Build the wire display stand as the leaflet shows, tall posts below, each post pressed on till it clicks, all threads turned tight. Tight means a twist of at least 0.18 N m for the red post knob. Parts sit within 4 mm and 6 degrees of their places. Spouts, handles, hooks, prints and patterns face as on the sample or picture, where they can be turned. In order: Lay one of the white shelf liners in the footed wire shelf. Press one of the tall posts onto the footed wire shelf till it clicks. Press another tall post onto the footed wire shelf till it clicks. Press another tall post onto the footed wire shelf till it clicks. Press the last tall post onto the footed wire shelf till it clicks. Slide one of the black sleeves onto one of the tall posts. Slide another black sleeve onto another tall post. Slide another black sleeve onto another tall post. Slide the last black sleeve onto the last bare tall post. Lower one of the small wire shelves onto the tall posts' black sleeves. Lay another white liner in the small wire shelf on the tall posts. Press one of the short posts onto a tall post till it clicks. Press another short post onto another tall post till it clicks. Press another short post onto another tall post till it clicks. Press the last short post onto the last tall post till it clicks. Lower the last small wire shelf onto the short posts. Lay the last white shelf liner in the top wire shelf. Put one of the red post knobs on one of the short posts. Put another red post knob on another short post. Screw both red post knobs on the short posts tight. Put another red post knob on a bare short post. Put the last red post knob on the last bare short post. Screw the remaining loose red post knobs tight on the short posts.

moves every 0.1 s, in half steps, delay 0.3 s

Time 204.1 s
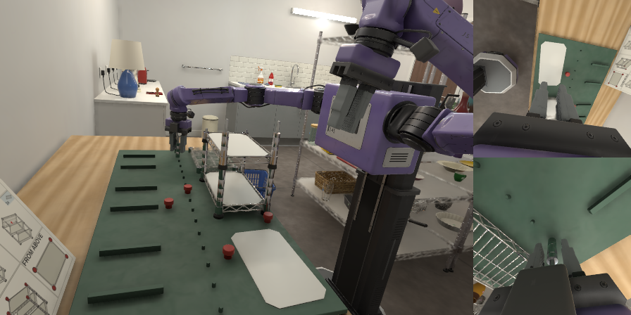C518 R448591531500600500403500523019e523530569 L549522374480598494406479473020e628515364

hold
R500486500
R501472498
R506450492
R511432481
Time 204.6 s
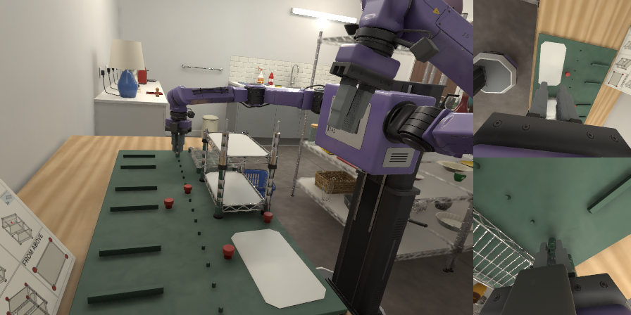C518 R448591531500600500403500524016e523530569 L549522374480598494406479473020e628515364

R522418462
R533410443e501462496
R542408427e499462487
R548410419
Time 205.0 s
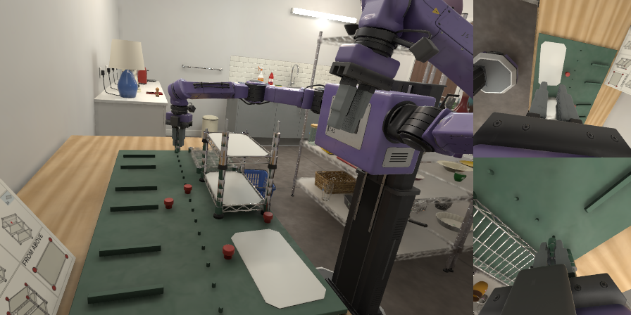C518 R449583529500600500403500524016e523527569 L549522374480598494406479473020e628515364

R549414412
R552418409
R553420408
R554422406e500458451
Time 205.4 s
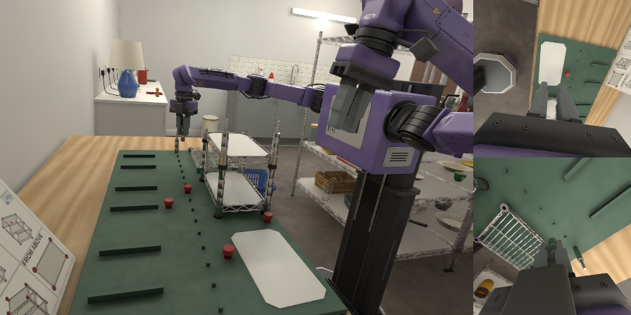C518 R455568518500600500403500524016e523520568 L549522374480598494406479473020e629514364

R554424406e502462448
R555428404
R555430402
R555434402
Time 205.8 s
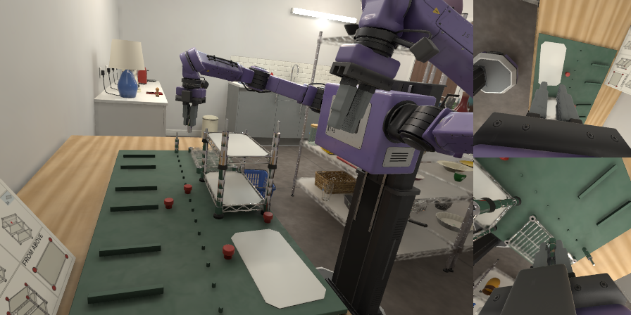C518 R464555503500600500403500524016e523512562 L549522374480598494406479473020e629515364

R555440402e515464427
R553450408e515472430
R542470427e510484444
R530488450
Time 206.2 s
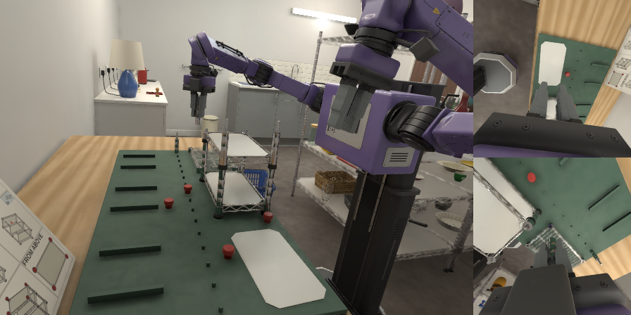C518 R473544487500600500403500524016e524506552 L549522374480598494406479473020e629515364

R516500474
R507502490500500500500
R502502497
hold
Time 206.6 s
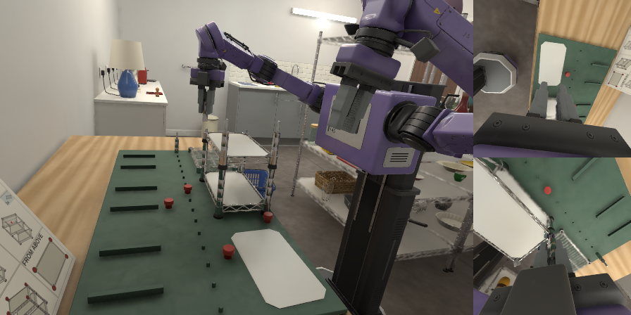C518 R479539475500600500403500524016e526502542 L549522374480598494406479473020e628515364

hold
hold
R501506508
R504512515
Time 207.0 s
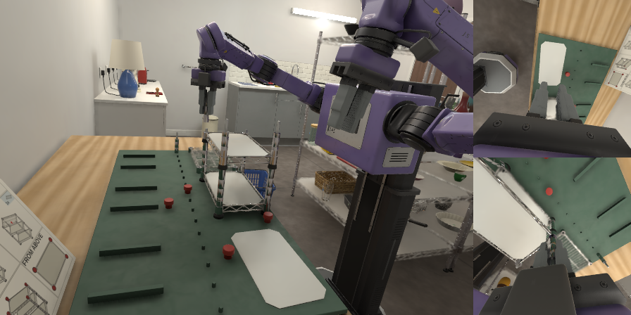C518 R480539474500600500403500524016e527502541 L549522374480598494406479473020e628515364

R505522518
R504526515
R501526508
R500522503
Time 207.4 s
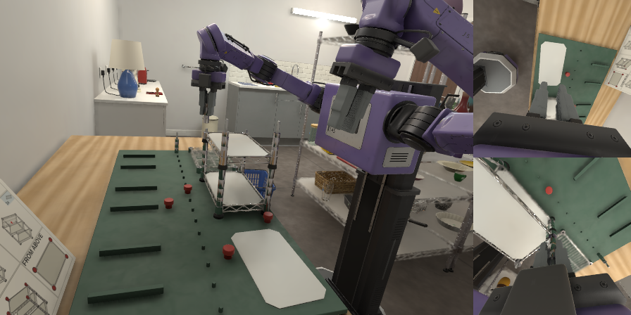C518 R480540475500600500403500524016e526502543 L549522374480598494406479473020e628515364

R500518500
R500516500
hold
hold
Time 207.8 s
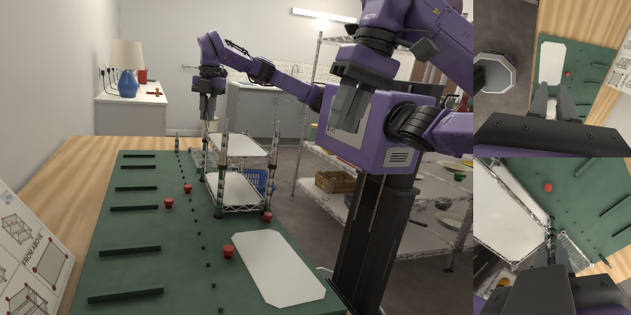C518 R480545477500600500403500524016e525504546 L549522374480598494406479473020e628515364

hold
hold
R500508500
R502514501
R502520501
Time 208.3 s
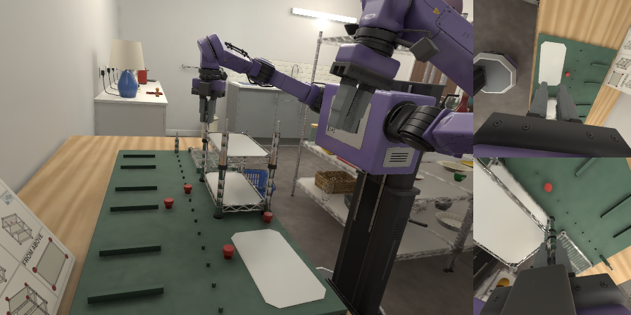C518 R480546477500600500403500524016e525504546 L549522374480598494406479473020e628515364

R500522500
R500528500e494520505
R499534502
hold
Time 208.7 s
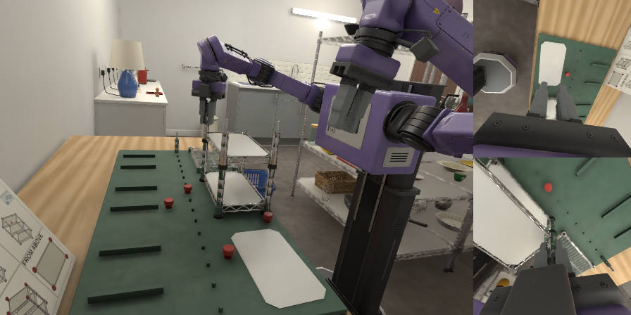C518 R481548477500600500403500524016e525505547 L549522374480598494406479473020e628515364

hold
hold
hold
hold
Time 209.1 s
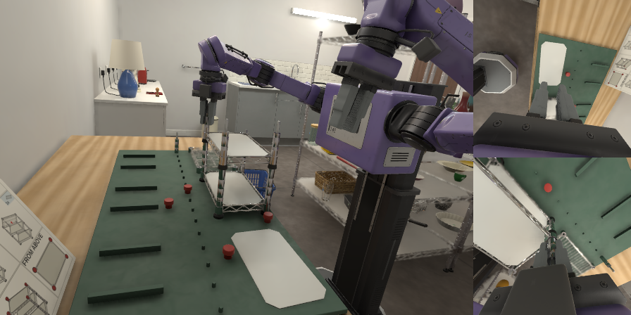C518 R481548477499600500403499524016e524506547 L550522374480598494406479473020e629515364

R500514500
R500500500
R500498500
R500496500
hold
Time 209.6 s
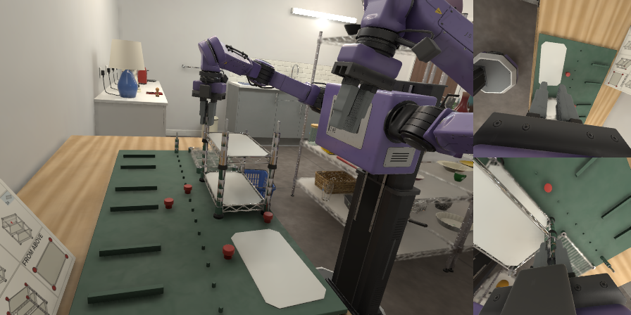C518 R481548477499600500403499524016e524506547 L549522374480598494406479473020e629515364

hold
hold
R500500500500500500500
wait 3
R500500500500500500524
hold
hold
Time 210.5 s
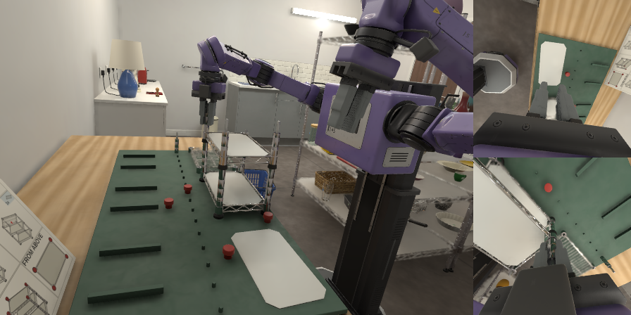C518 R481548477500600500403500524016e524506547 L549522374480598494406479473020e628515364

hold
R502494501
R502480501
R500456500
R500428500
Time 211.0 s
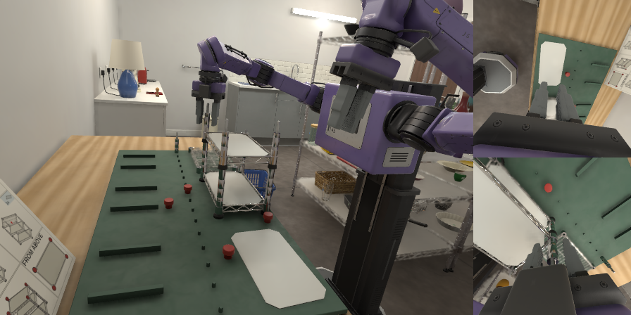C518 R480548477500600500403500524040e524506547 L549522374480598494406479473020e629515364

R499408502
R499404504e518462471
R493416517
R477440543
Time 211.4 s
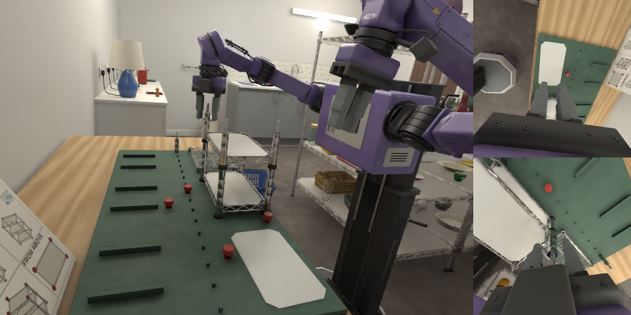C518 R480542477500600500403500524040e526503546 L549522374480598494406479473020e629515364

R460464574
R446494601
R439516614e486520566
R437536617e483532569
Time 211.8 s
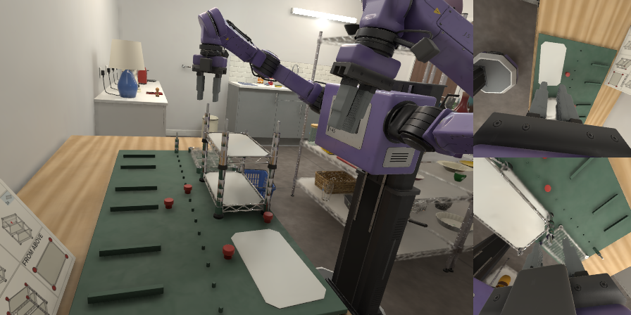C518 R479528479500600500403500524040e528497543 L549522374480598494406479473020e628515364

R437550617e485540570
R439560614e487542567
R441566612502498501500e489544561
R443572609e491546555
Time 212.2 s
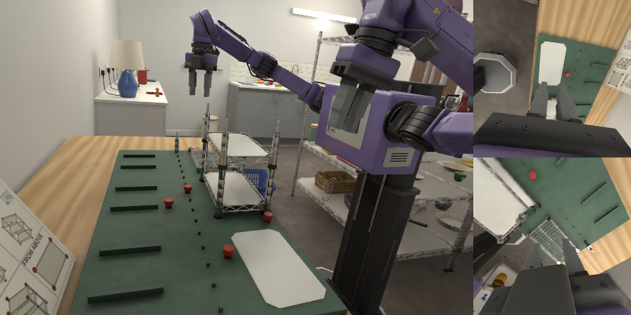C518 R470529496500600499403500524040e527499553 L549522374480598494406479473020e628515364

R445578606e493546549
R446584601e494548543
R448588598e495546535
R449592596500500500500e495550528
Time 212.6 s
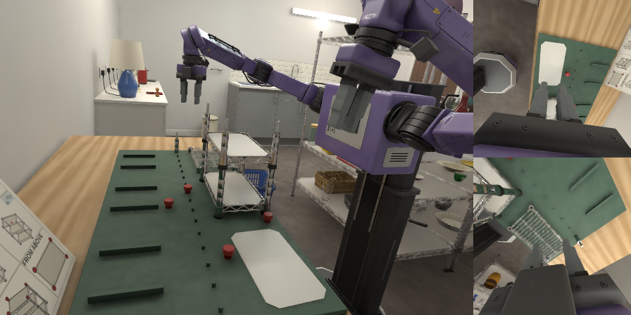C518 R460539514500600500403500523040e525506563 L549522374480598494406479473020e629515364

R453594591
R456598584
R462592571
R473576549
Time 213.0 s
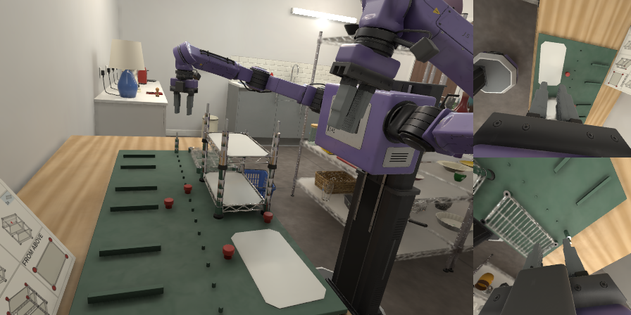C518 R451553530500600500403500523040e524514569 L549522374480598494406479473020e628515364

R484552530
R492530514
hold
hold
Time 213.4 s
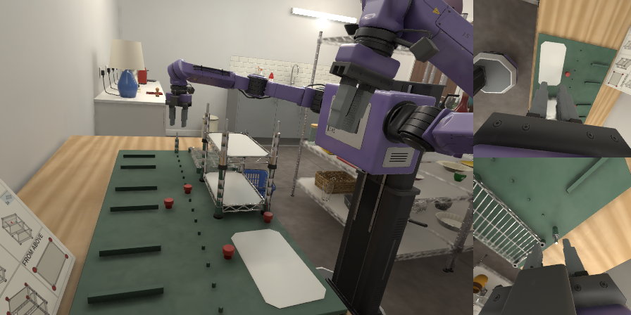C518 R445569543500600500403501523040e523521571 L549522374480598494406479473020e628515364

hold
hold
R500512500
R500530500
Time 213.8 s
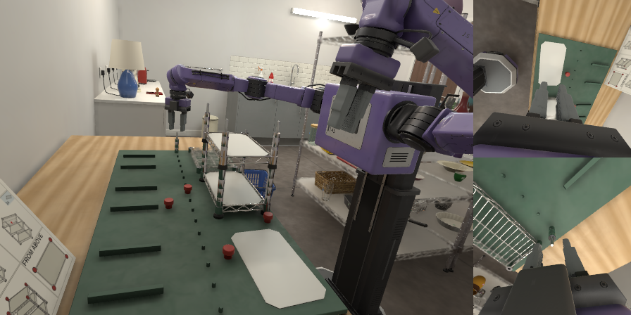C518 R444572545500600500403500523040e523522571 L549522374480598494406479473020e628515364

R502556501
R502576501e499536504 Le500500500
R502578501e499536504
R500570500e497536498
R500552500
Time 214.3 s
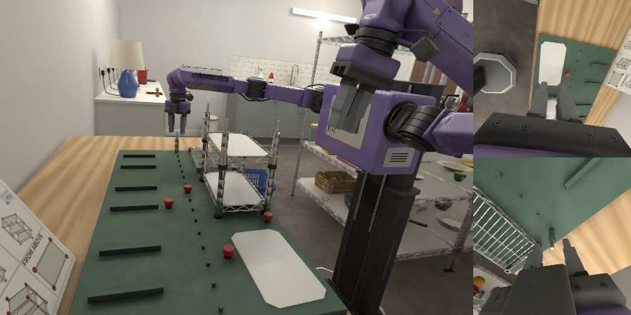C518 R444576545500600500403500523040e523524572 L549522374480598494406479473020e628515364

R501540498
hold
R500512500
hold
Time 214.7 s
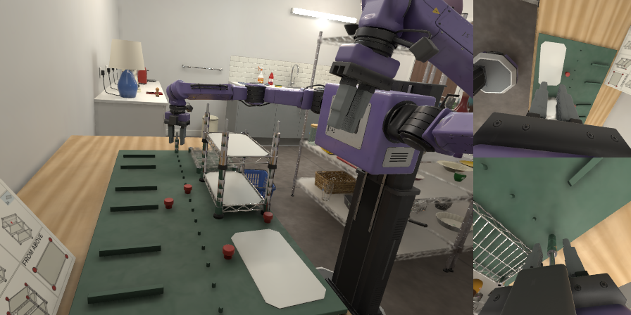C518 R444588545500600500403500523040e523530572 L549522374480598494406479473020e628515364

hold
hold
R500498500500500500460
hold
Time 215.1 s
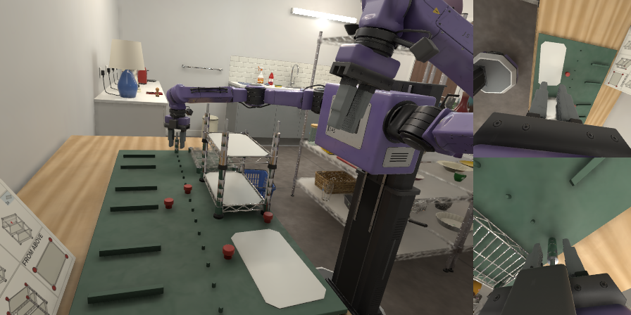C518 R444591545500600500403500523040e523531572 L549522374480598494406479473020e629515364

hold
hold
hold
hold
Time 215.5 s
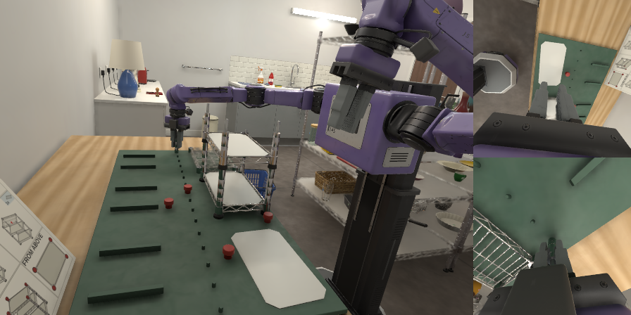C518 R444591545500600500403500523016e523531572 L549522374480598494406479473020e629515364

R502484501
R503466500
R512440489
R526422477
R547410457
R568408442501500498500
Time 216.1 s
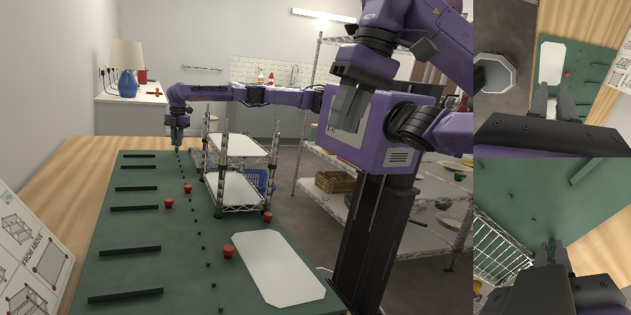C518 R444588545500600500403500523016e523530572 L549522374480598494406479473020e629515364

R582410428e518464537
R591416422
R594422419
R596424416
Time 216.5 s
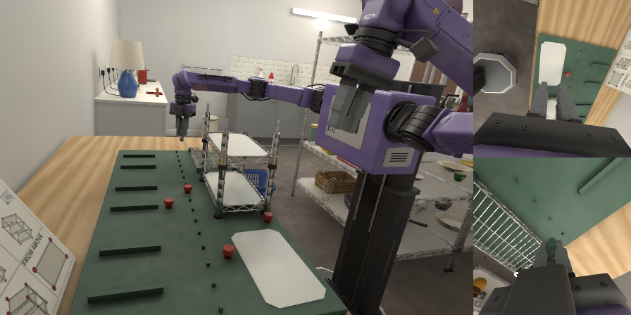C518 R451574537499600500403499523016e525523577 L549522374480598494406479473020e629515364

R599428415
R600430414e507456493
R601434412e505458486
R602438411e503456478
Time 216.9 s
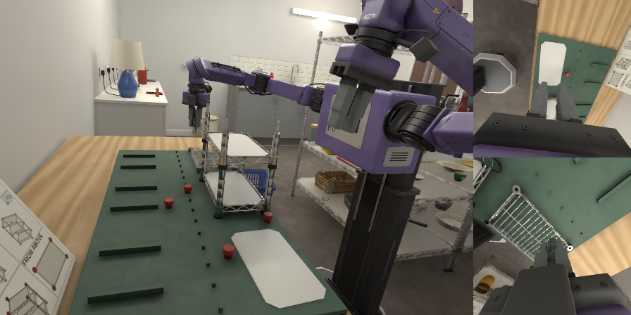C518 R466561524499600500403499523016e527517581 L549522374480598494406479473020e629514364

R602440411e502452470
R603442409e502450462
R603444409e503450458
R604448407e503450451
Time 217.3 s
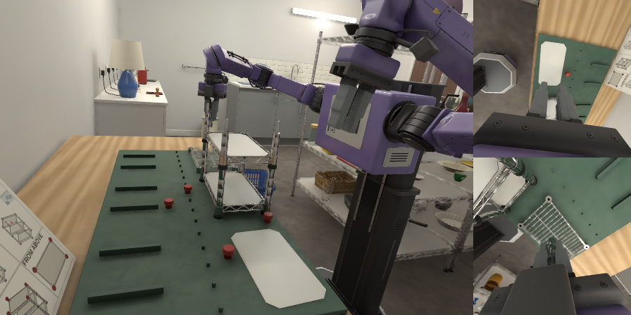C518 R483550510499600500403499523016e528510580 L549522374480598494406479473020e629515364

R603458409e505452447
R597468414e505458445
R577486432e502472455
R553500452
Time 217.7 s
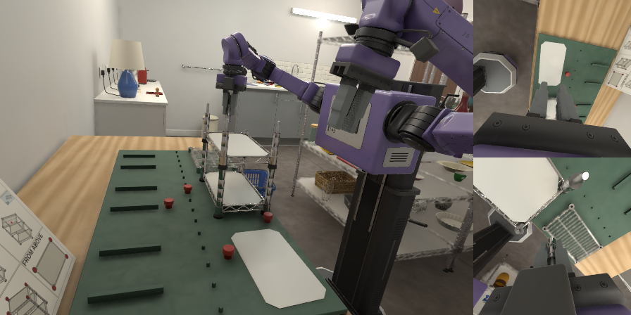C518 R499541495500600500403500523016e529502573 L549522374480598494406479473020e628515364

R530506475
hold
R505502496
hold
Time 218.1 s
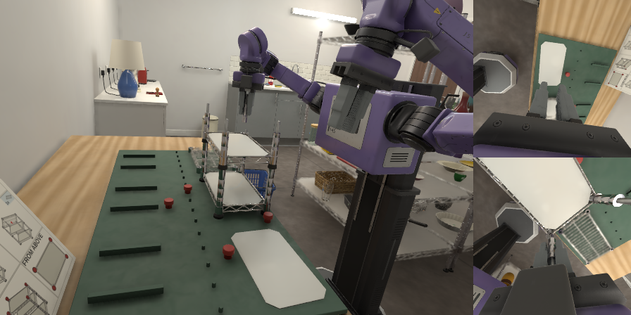C518 R511539484500600501403500523016e529496566 L549522374480598494406479473020e628515364

hold
hold
R501506508
R502512514
